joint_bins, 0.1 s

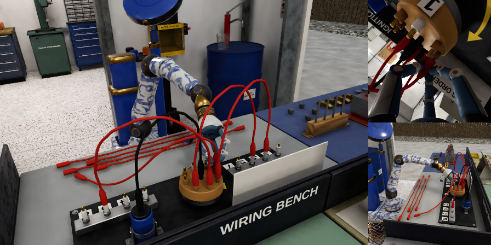R joints -47 14 -36 93 -46 29 -42, 676 69 126, 84 -24 -48, 14 96 -24, 9, tips 0 -19 147, 1 8 141, -10 4 144. Torso joints 267. Base. Camera 1258 -283 592, -82 36 -45, 42 91 -4

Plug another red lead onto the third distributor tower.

128 129 127 129 127 127 130 36 128 128 128 128 128 128 128 128 128 128 128 128 128
